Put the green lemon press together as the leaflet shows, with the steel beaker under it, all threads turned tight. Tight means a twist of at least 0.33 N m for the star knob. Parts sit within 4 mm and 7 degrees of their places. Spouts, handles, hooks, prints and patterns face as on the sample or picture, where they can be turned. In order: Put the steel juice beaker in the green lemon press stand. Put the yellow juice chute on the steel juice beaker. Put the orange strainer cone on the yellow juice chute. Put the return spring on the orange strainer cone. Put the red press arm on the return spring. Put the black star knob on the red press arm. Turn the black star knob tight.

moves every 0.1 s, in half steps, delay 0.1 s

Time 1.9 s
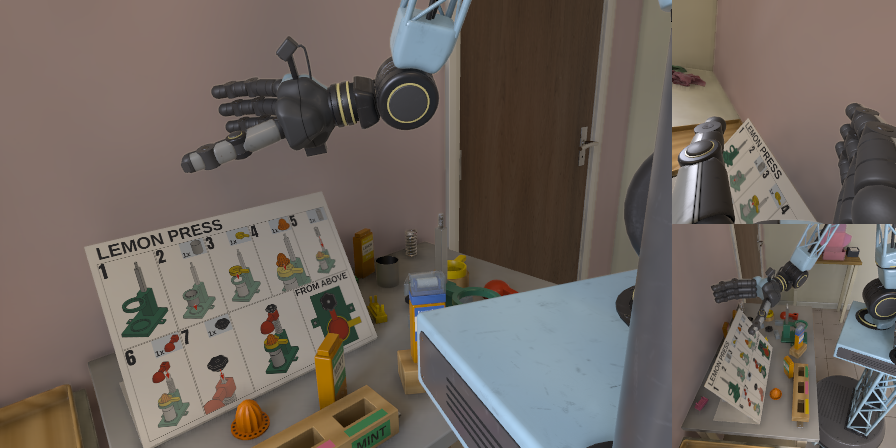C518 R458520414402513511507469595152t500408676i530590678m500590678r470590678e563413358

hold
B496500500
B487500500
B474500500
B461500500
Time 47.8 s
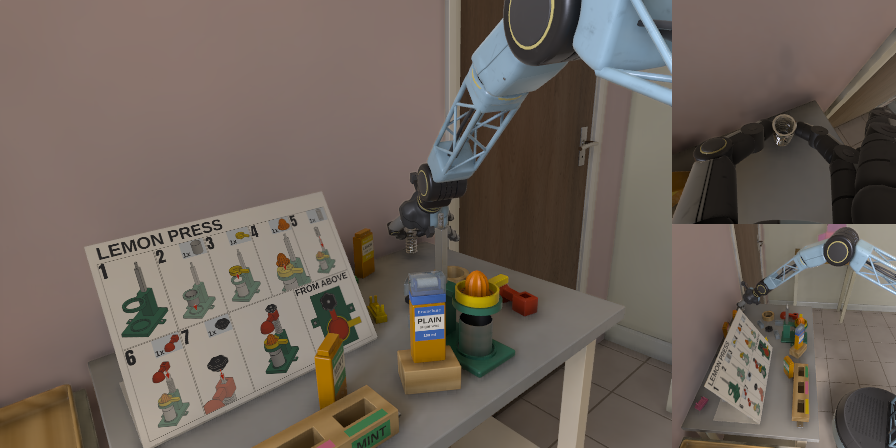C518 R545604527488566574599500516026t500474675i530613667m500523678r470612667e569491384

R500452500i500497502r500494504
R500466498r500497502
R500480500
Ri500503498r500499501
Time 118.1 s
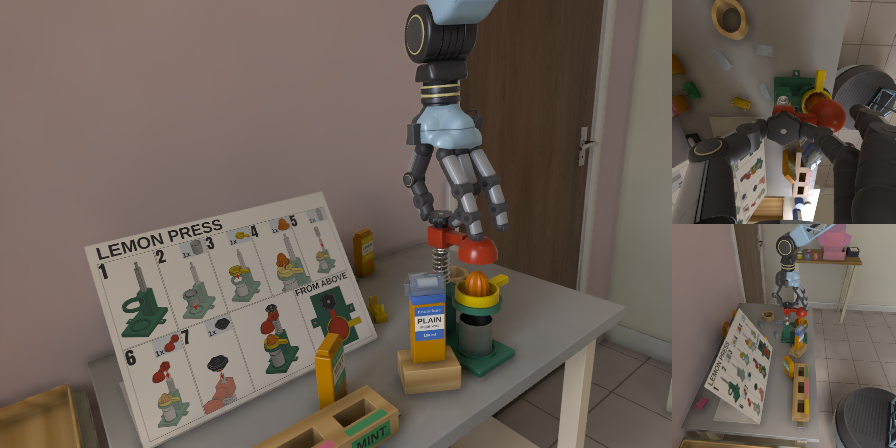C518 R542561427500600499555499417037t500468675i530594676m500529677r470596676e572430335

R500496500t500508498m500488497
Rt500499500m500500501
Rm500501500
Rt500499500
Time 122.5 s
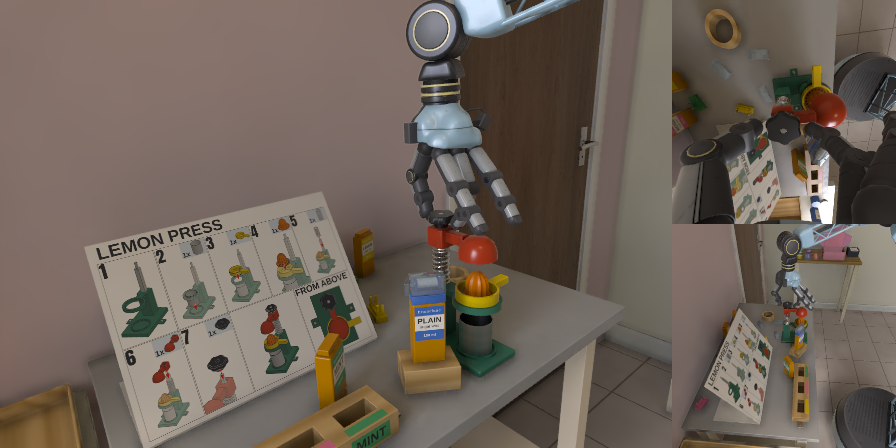C518 R542561427500600500548499412055t500460676i530624657m500538678r470622659e635463365

Rt500501500m500499500
Rm500502501r500504496
hold
Rr500503497
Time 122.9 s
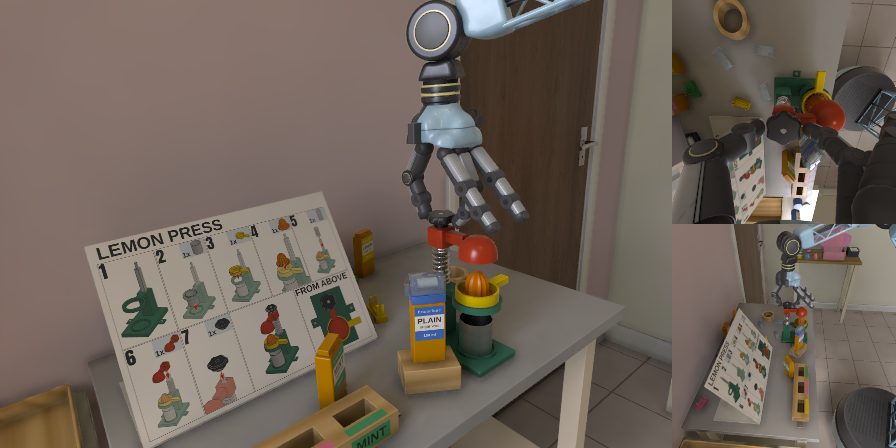C518 R542561427501600499557499418051t500462675i530625656m500536678r470622660e637466367

Rt500504500m500496500r500503497
R498502498t500508500m500492500
Rt500511500m500489500
R500502500500504502500t500505499i500498502m500491498r500503497
R500500500500532500500t500515496i500495504m500477492r500500499
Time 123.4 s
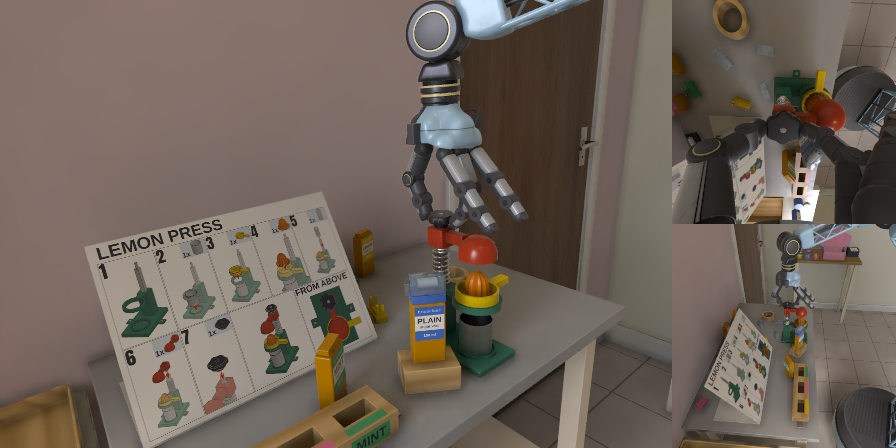C518 R542561427501600500556499417041t500466676i530625656m500531678r470621661e636465367

R500500498500564500500t500525490i500493506m500461482r500497503
R498500498500586500500t500528489i500493506m500458480r500494505
R500500500500592500500t500531488i500492506m500456479r500494505e474464481
R500498500498594500500i500492506m500457480r500493505
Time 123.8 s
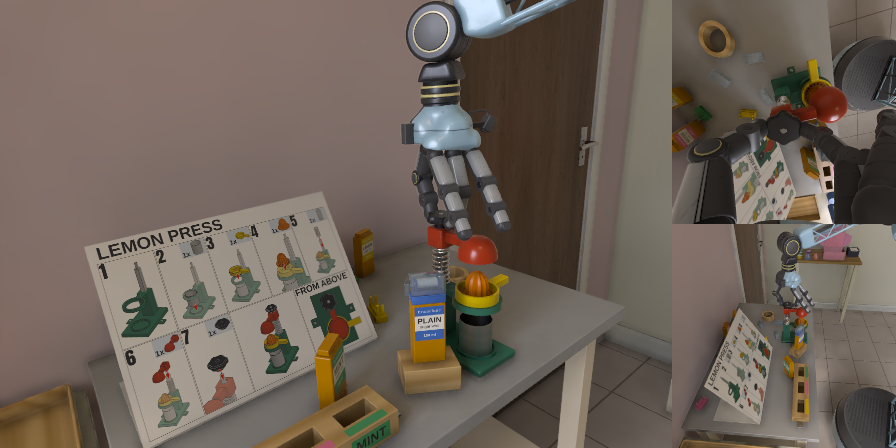C518 R542561427500600500522500403038t500468675i530619662m500529677r470617664e633460364

R500498498498592500500i500492506
R500498498500576500500i500492505r500496503
R500498498500544500500i500492505r500496503
hold
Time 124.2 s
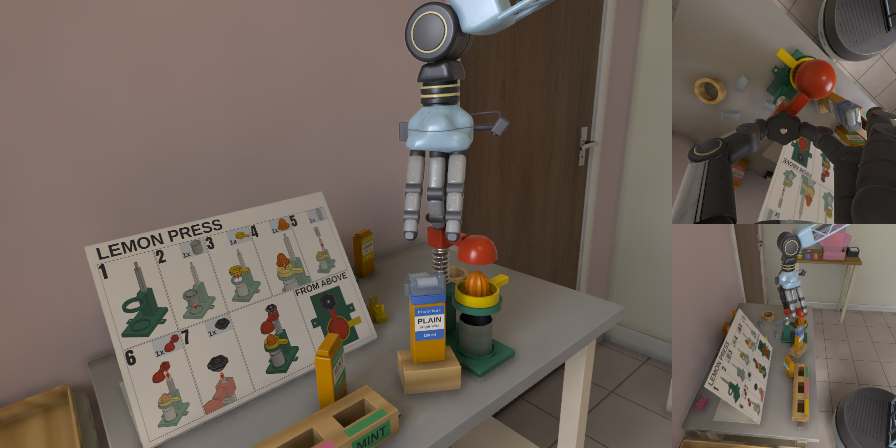C518 R542561427500600499462499407038t500468675i530610669m500529677r470610669e627453360

Ri500493504r500499501
hold
R500498498500508500500
R500498498500526500500i500497502
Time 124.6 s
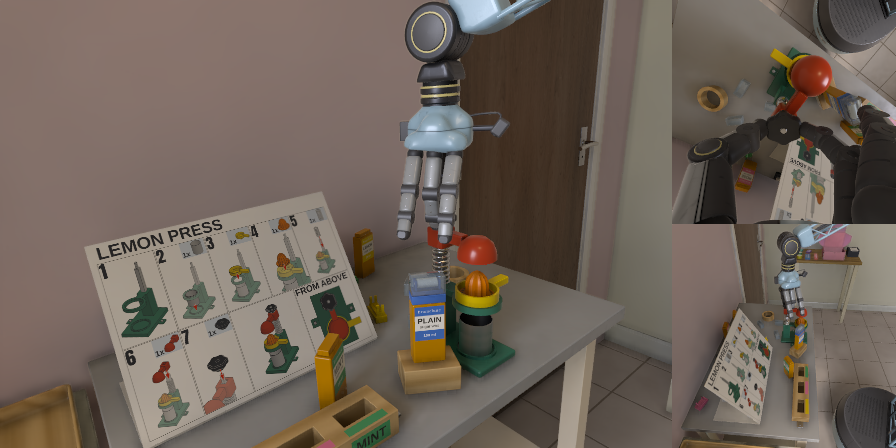C518 R542561427500600499457499410038t500468675i530602673m500529677r470607671e627453360

R500498498500540500500e489488493
R498498498500548500500
R500498498500542500500i500500499
R498498498500526500500
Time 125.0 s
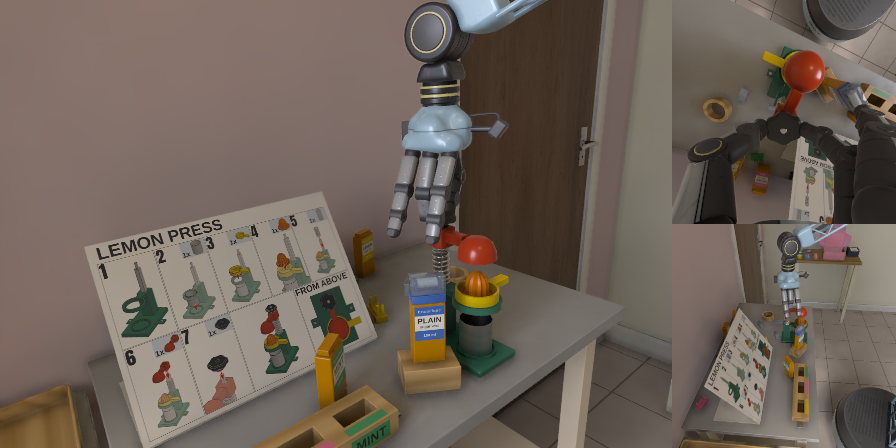C518 R542561427500600499439500421038t500468675i530599675m500529677r470606671e625451358

hold
Ri500497501
R500498498500506500500
Rt500519494i500498501m500472490r500501499
Rt500503499i500502499m500495499r500501500
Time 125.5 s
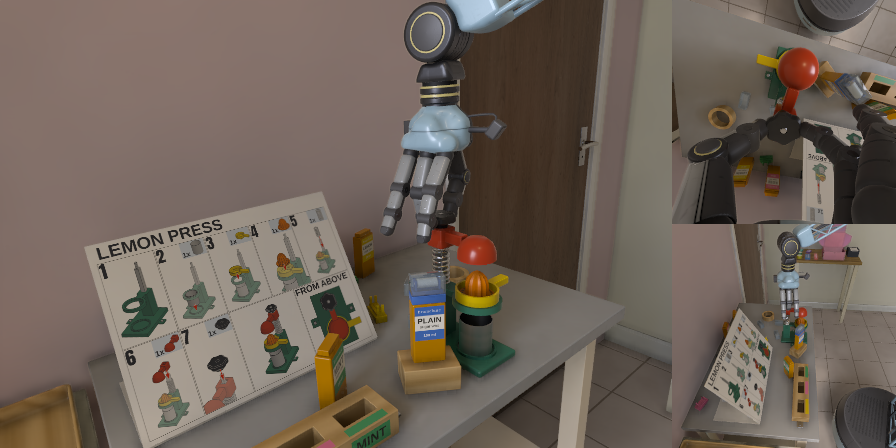C518 R542561427500600499432500427038t500468675i530597675m500529677r470606671e623449358

R500496498t500499500m500500501
Rm500501500r500501499
R500498498t500500499
Rm500500499
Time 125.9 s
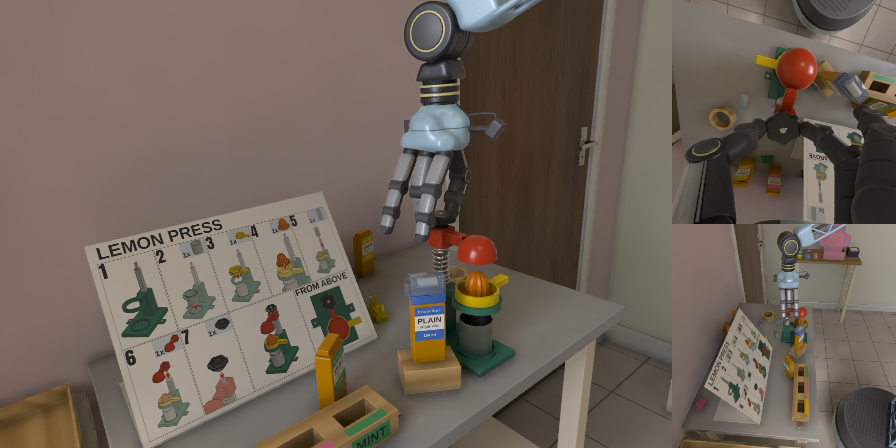C518 R542561427500600499430500428043t500465676i530598674m500531678r470606671e623449358

R500492498t500497499m500503499
R500474498t500493500i500512493m500509500r500509494
R500454496t500488500i500519489m500513500r500514490
R503440488t500487501i500520488m500513501
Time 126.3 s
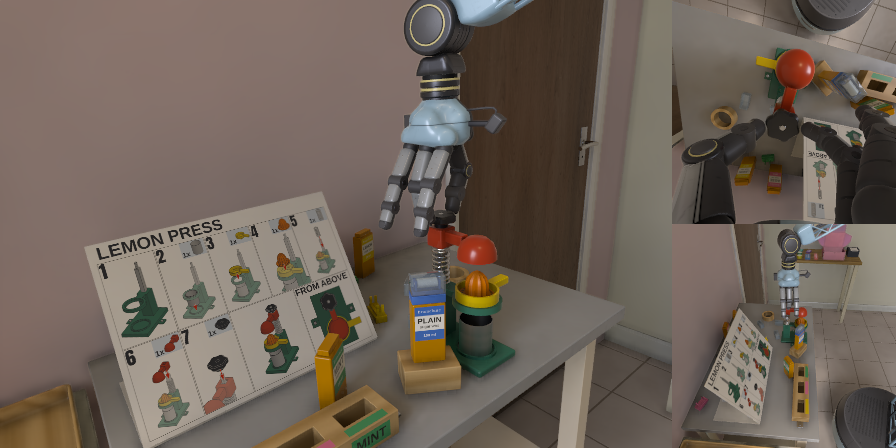C518 R542558427500600499430500429051t500461675i530604671m500536677r470610669e623448357

R509432479t500487501i500514490m500512501r500509492e510470465
R512428467t500488500i500507494m500511500r500507494
R512436465i500505496m500509500
R509452471t500495500i500505496r500504497
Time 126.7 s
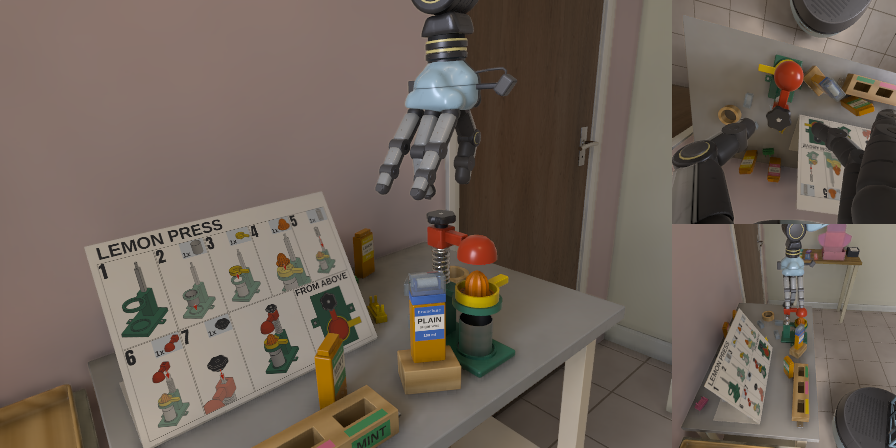C518 R544544422500600500430500429080t500447676i530620661m500550678r470622659e625442349

R506470483
hold
R500496498i500502498
Rr500501499
